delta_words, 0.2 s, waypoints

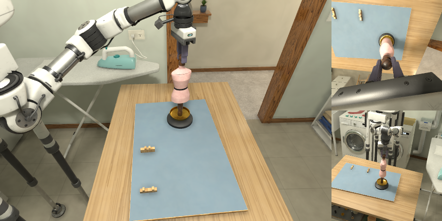R 56 340 703, 1 100 0, -37 0 93, 26. Base. Camera 680, -1 65 76, 100 2 0

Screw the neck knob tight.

R right 1 down 1 cw 4 open 13 B500500500
